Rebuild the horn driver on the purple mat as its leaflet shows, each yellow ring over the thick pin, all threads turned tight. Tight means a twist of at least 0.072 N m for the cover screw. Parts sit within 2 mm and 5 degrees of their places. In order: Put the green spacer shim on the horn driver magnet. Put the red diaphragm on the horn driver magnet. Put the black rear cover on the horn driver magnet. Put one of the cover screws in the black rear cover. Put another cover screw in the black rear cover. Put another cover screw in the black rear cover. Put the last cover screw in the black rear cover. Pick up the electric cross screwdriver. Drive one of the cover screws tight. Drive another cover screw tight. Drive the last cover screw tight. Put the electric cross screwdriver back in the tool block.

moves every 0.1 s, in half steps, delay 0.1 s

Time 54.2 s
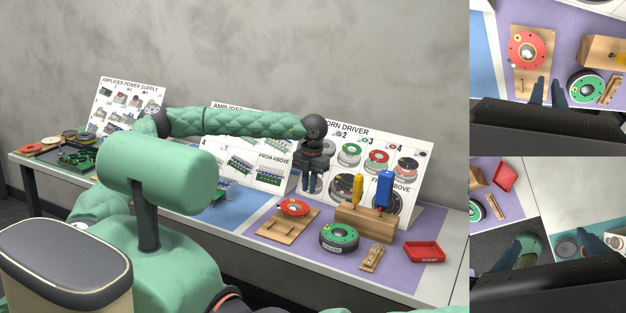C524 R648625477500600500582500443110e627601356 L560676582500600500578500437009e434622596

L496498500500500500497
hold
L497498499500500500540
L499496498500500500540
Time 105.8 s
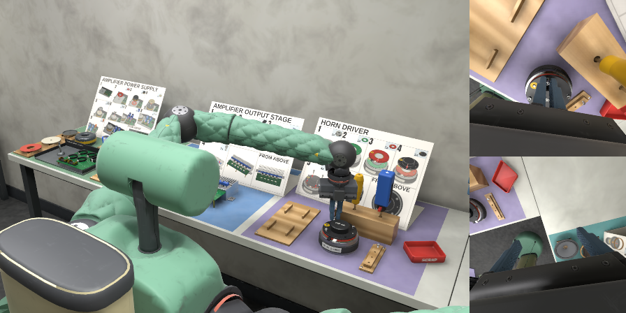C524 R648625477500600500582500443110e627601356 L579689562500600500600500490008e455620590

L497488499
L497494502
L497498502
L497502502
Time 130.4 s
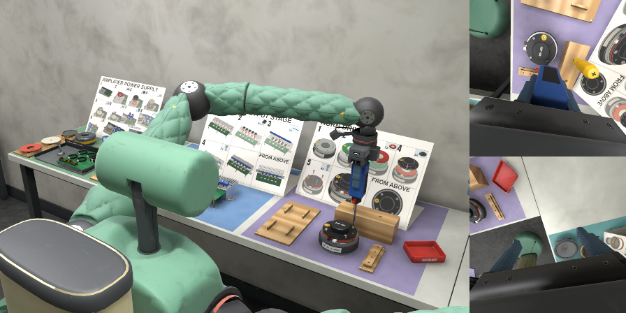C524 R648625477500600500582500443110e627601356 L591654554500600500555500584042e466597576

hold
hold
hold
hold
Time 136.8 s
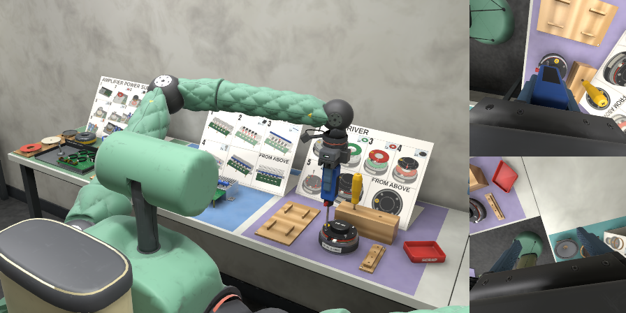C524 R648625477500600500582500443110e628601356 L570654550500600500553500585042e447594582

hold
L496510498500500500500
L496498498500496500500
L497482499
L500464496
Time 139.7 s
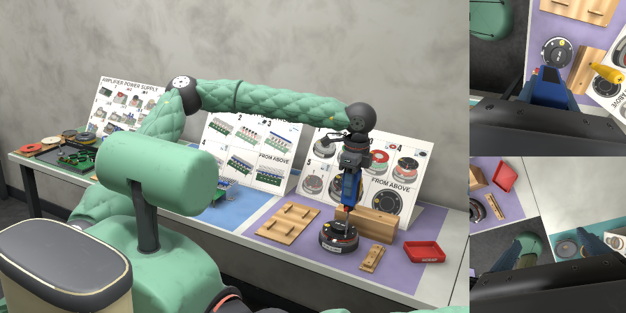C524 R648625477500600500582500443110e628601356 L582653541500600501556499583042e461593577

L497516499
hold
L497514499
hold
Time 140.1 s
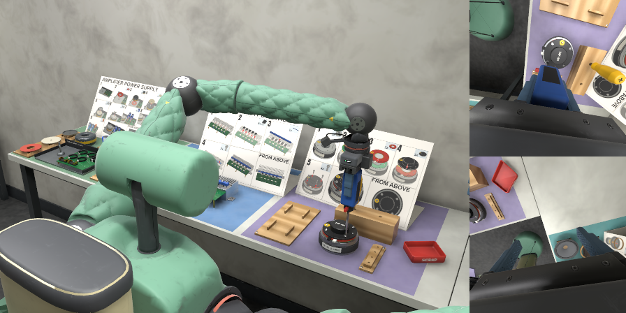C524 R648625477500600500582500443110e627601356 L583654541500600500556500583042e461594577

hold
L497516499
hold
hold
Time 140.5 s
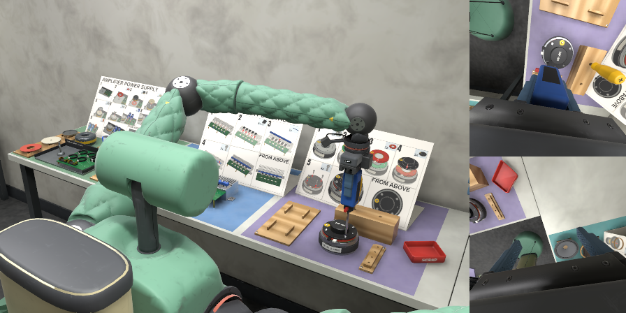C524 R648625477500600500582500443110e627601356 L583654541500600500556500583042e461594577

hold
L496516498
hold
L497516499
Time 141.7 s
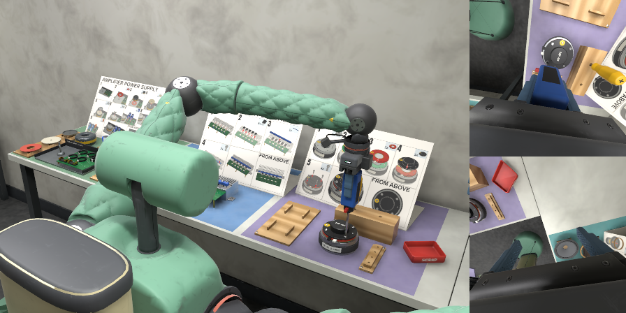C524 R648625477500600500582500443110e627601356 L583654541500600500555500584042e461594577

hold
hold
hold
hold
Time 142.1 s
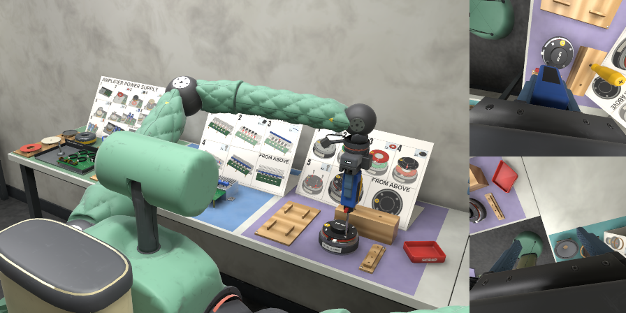C524 R648625477500600500582500443110e627601356 L582654541500600500554499584042e461594577

L497508499498500501500
L497498499498496501500
L497480499
L496460500
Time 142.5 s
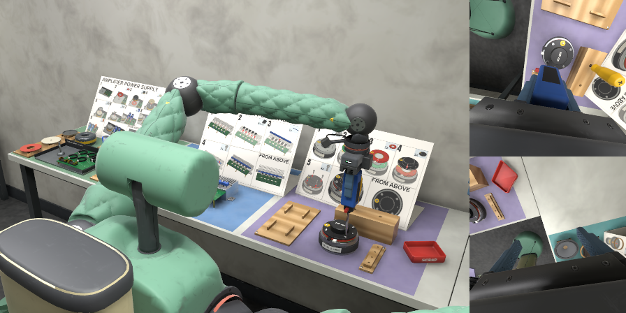C524 R648625477500600500582500443110e627601356 L583654541500600500552500585042e461594577

L491436512
L488434531502502499500
L484454562
L483480583500504500500e486516516
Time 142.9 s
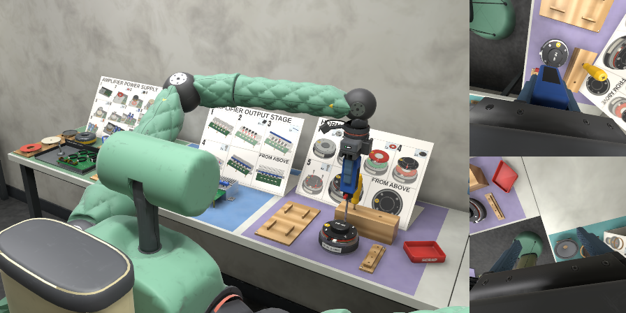C524 R648625476500600500582500443110e627601356 L581643547500600500553500585042e458591577

L482510586e486526520
L484528569500504500500e494532520
L488536542e500532516
L493530516e508524509
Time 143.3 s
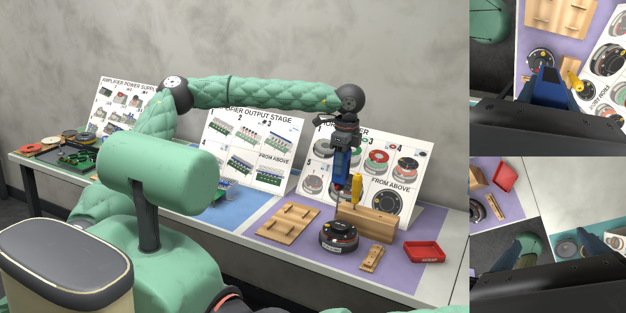C524 R648625477500600500582500443110e627601356 L579647561500600500555501583042e454594580

L497518502
hold
hold
hold
L497498499
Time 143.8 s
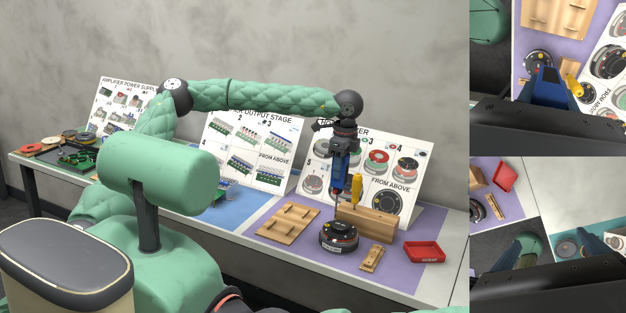C524 R648625477500600500582500443110e627601356 L579651562500600500555500583042e453596581

L497504499
L497508499
L496510500
L496510500
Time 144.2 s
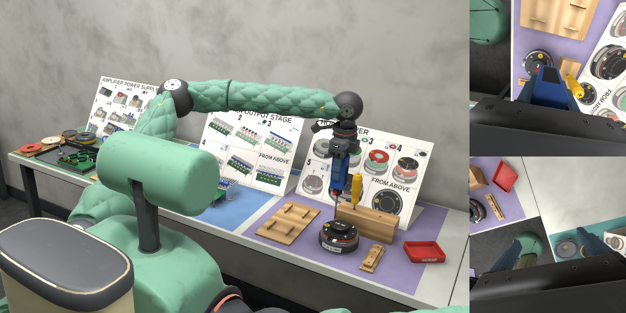C524 R648625477500600500582500443110e627601356 L579653562500600500555500583042e453597582

L497510499
L497514499
L497516499
L498518501
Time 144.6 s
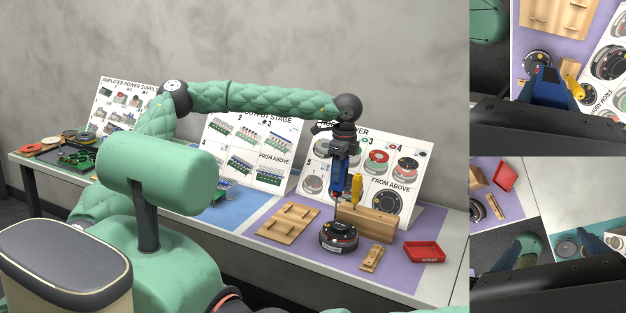C524 R648625477500600500582500443110e627601356 L579653562500600501555499583042e453597582

hold
L497520499
hold
L497518499
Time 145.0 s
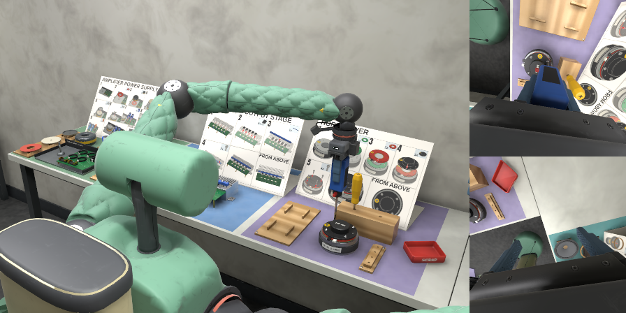C524 R648625477500600500582500443110e628601356 L579654562500600500555500583042e453598582

hold
hold
hold
hold
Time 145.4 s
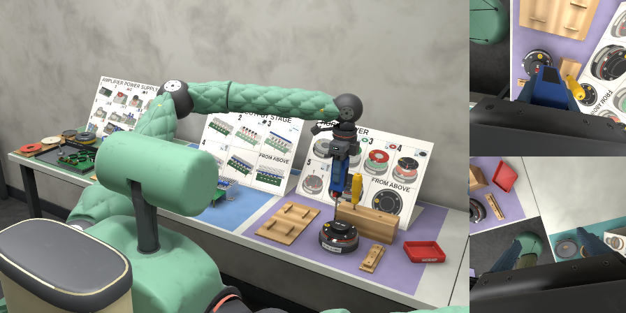C524 R648625477500600500582500443110e627601356 L579654562500600500555500583042e454598582

hold
hold
L496516500
L496518500
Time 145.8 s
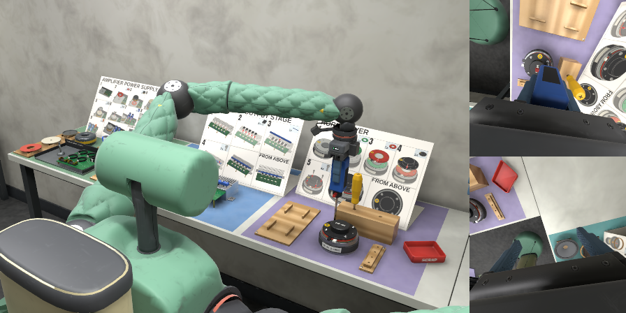C524 R648625477500600500582500443110e627601356 L579654562500600500555500583042e454598582

hold
hold
hold
hold
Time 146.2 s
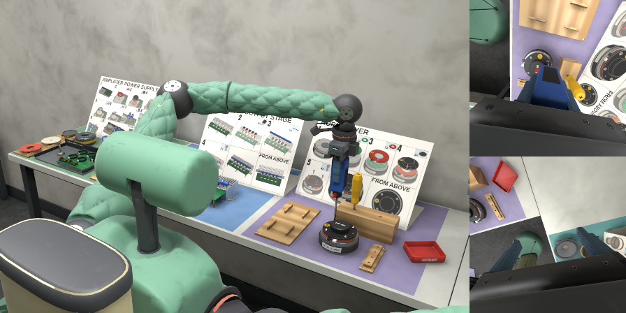C524 R648625477500600500582500443110e627601356 L579654562500600500555500583042e453598582

L497518499
hold
hold
hold
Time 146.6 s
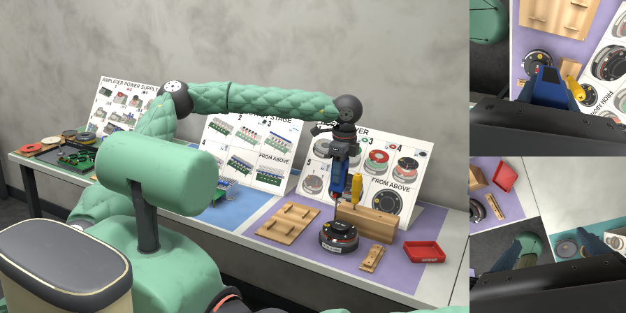C524 R648625477500600500582500443110e627601356 L579655562500600500555500584042e453598582

L497518499
hold
hold
hold
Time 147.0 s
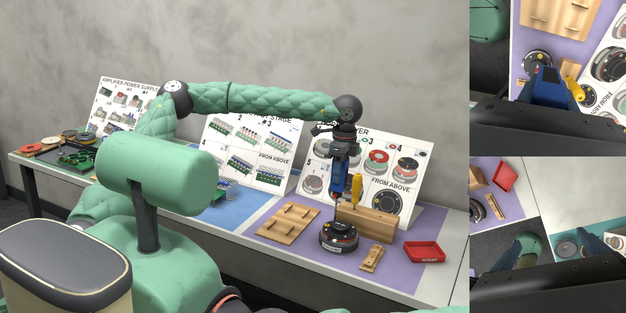C524 R648625477500600500582500443110e627601356 L579655562500600500553500585042e453598582

hold
L496510500500500500500
L496500500500496500500
L496482498
L498460497
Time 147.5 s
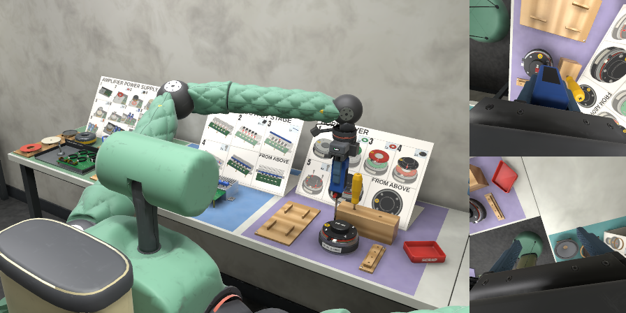C524 R648625477500600500582500443110e627601356 L579655562500600500552500585042e453598582

L509430488
L526414477
L552422473
L574436476e588486453
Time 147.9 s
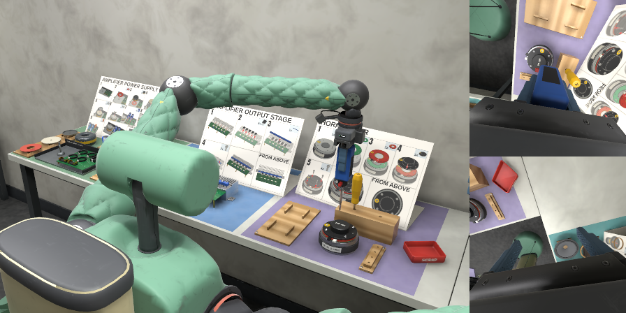C524 R648624476500600500582500443110e627601355 L585640559500600500552500585042e459592577

L589454485500502500500e601498447
L594470496501504497500e606510447
L593492511501504497500e608528450
L586514522e605540457
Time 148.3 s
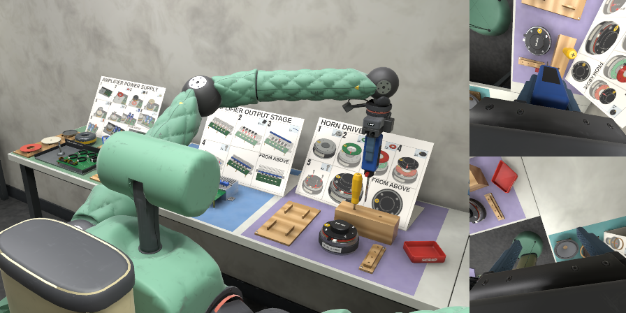C524 R648625477500600500582500443110e627601356 L602634557500600500554500584042e473591569

L567538532502502499500e587550470
L545554536e562552483
L519552528
L502538515
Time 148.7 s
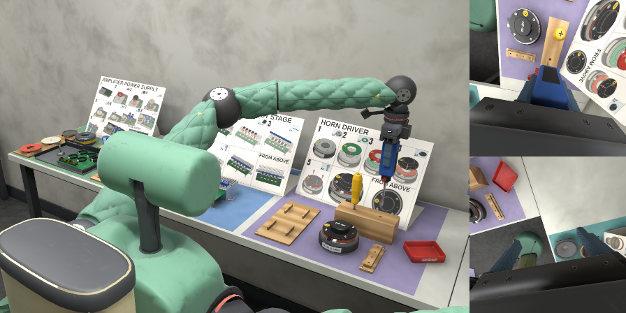C524 R648625477500600500582500443110e627601356 L615643563500600500555500584042e487598563

L495518503
hold
hold
hold
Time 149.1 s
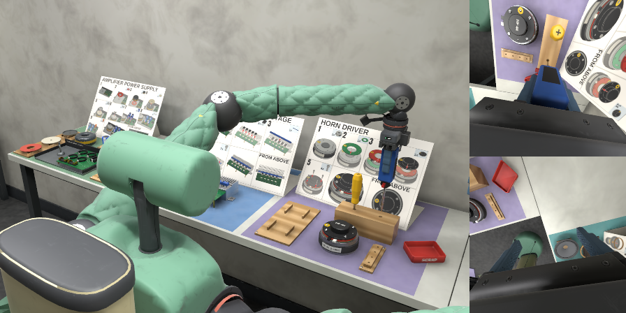C524 R648625477500600500582500443110e627601356 L615647564500600500555500584042e488601564

L496514500
L496532500
L496546500
L497552499
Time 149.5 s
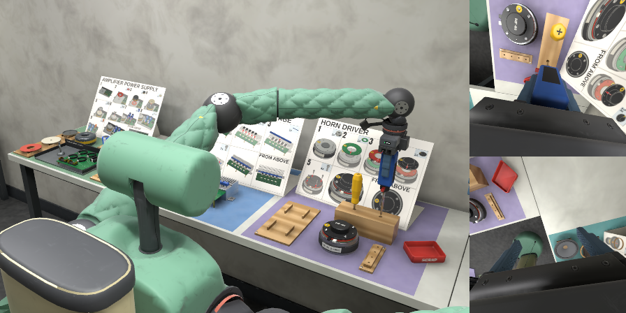C524 R648625477500600500582500443110e627601356 L615651564500600500555500584042e487602565

L496556498
L496552498
L494544499
L497532499
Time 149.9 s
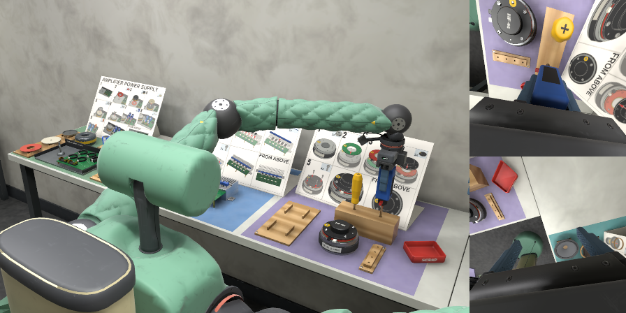C524 R648625477500600500582500443110e627601356 L615664564500600501555499584042e487608568

L497514499
hold
L496496498
hold
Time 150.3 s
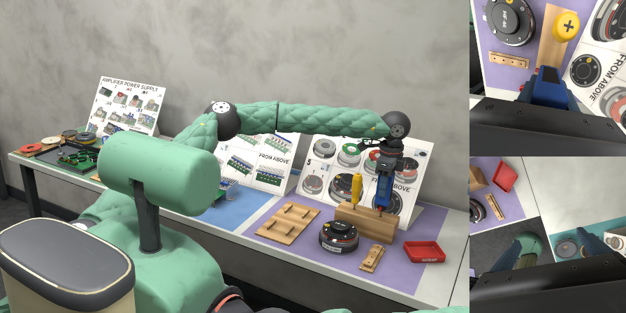C524 R648625477500600500582500443110e627601356 L615667564500600500555500584042e487610569

hold
L497494499498500501500
L497496499498500501524
hold
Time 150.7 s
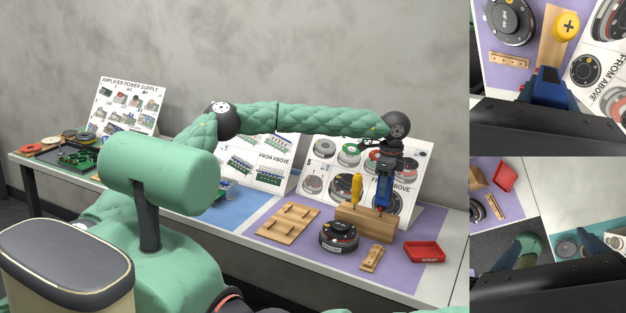C524 R648625477500600500582500443110e627601356 L615667564500600500555500584042e487610569

hold
hold
hold
hold
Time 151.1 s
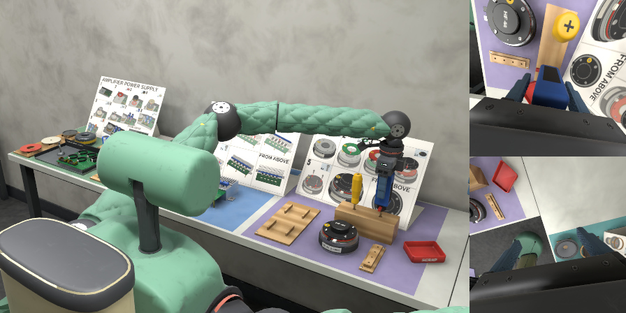C524 R648625477500600500582500443110e627601356 L615667564500600500555500584066e488610569

L497488499
L497468499
L497440499e515482479
L494414499
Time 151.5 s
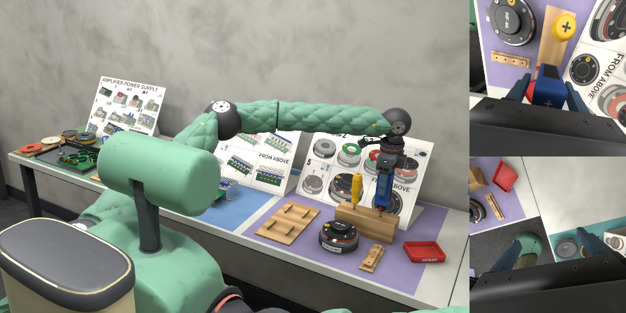C524 R648625477500600500582500443110e627601356 L615664564500600500555500584066e488609569

L492398495
L488394491
L472406477
L451424458
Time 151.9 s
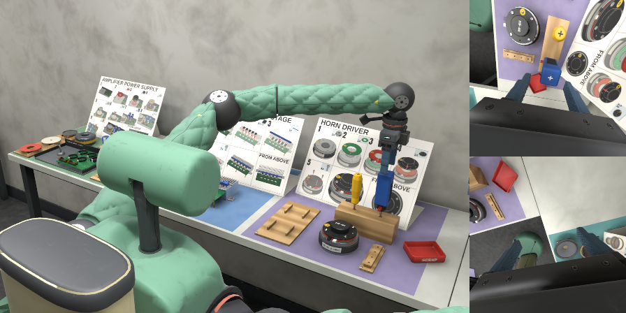C524 R648625477500600500582500443110e627601356 L613642562500600500555500584066e486598564

L432444443
L429466438e456472513
L438482444e464480510
L454492460
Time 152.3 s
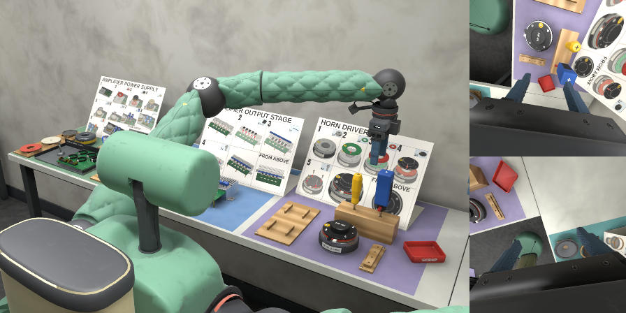C524 R648625477500600500582500443110e627601356 L600633551500600500555499584066e474590568

L474498476
L487500489
hold
hold
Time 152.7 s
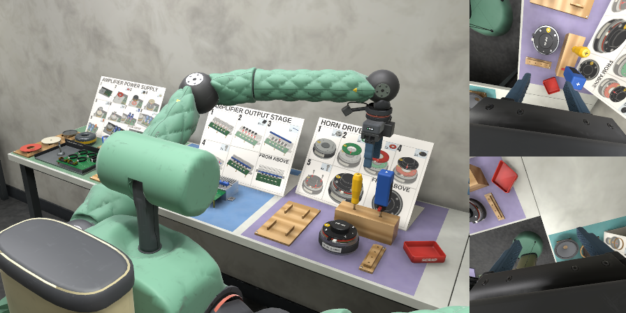C524 R648625477500600500582500443110e627601356 L597634548500600500555500584066e471589569

hold
hold
L496496498
hold
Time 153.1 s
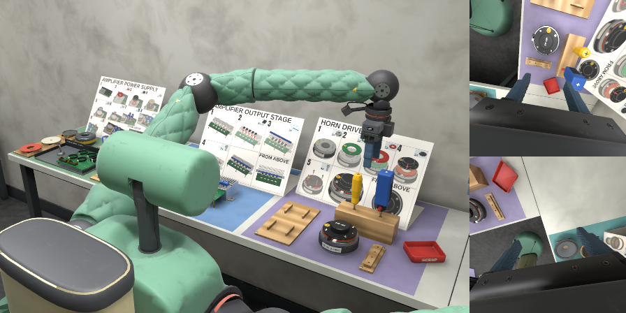C524 R648625477500600500582500443110e627601356 L596634548500600500555500584066e471589569

hold
hold
hold
hold
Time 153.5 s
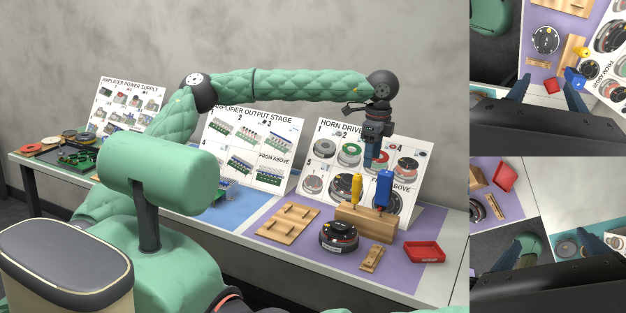C524 R648625477500600500582500443110e627601356 L596634548500600500555500584066e471589569

done
